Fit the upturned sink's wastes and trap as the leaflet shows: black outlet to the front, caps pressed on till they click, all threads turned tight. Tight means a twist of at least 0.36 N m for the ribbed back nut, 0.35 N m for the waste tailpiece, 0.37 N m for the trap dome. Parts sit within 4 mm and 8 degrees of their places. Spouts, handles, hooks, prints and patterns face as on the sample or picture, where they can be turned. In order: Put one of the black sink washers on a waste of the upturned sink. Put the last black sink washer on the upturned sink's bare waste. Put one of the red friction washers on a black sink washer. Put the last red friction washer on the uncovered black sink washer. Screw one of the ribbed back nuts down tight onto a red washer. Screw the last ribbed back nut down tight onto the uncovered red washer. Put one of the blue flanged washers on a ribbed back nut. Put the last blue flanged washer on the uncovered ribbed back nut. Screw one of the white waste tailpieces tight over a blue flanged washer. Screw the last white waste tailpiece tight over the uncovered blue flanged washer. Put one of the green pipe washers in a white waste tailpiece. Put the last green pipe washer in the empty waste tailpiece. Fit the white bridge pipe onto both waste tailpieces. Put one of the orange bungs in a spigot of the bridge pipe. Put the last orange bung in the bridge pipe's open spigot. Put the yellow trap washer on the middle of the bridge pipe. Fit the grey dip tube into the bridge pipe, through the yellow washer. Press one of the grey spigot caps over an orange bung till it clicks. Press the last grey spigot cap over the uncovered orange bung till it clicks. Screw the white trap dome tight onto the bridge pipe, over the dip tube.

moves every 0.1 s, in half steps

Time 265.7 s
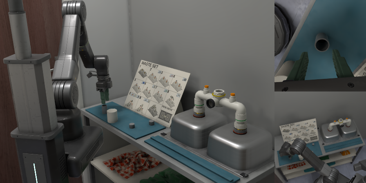C520 R444679717500600499529500596044e424545665

R479508514502498501500
hold
hold
hold
hold
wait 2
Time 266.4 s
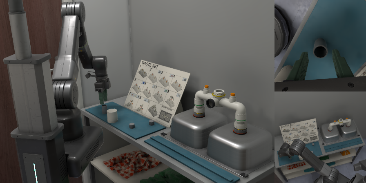C520 R443679718500600500528500596044e422546667

R502500497
hold
hold
hold
R500514497
R501528498
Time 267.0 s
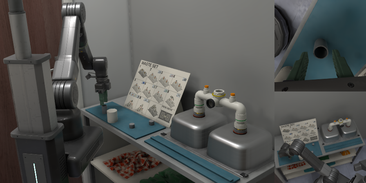C520 R443682718500600500528500596044e423547668

R500532500
R500530500
R500528497
R500524497
R500514497
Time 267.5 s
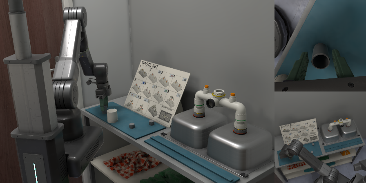C520 R443690718500600500528500596044e423552672

R500504500
hold
R500498497500500500475
R500498497
hold
hold
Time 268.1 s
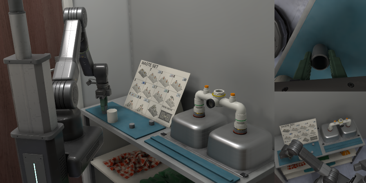C520 R443690718500600500528500596030e423553673

hold
hold
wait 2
R502476497
R508450493500498500500
R526428480500496500500
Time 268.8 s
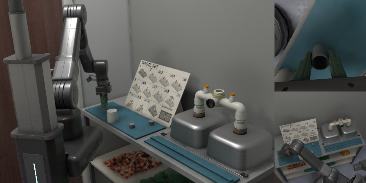C520 R444683717500600500527500596029e423549670

R545418464500494500500
R565418449500494500500
R577424441500494500500
R585434437498492499500
R586440435498492499500
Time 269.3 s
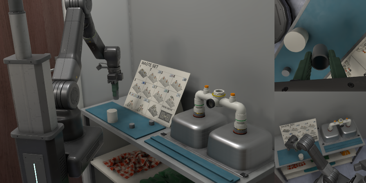C520 R464662702500600500521500598029e432534652

R587446434500492500500
R591448432500492500500
R591450432498492499500
R591452432498492499500
R593456430498492499500
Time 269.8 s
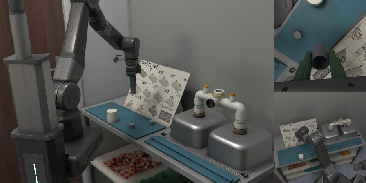C520 R490648683499600500513500599029e442527636

R591458429498492499500
R593458430500492497500
R593460430500492497500
R593460430500492500500
R593460430500492500500
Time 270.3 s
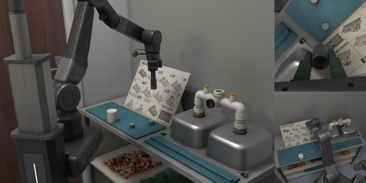C520 R516637664499600501505499600029e451524625

R593462430498492499500
R591464429498492499500
R592464427498492499500
R594466429500492500500
R593466430500492500500
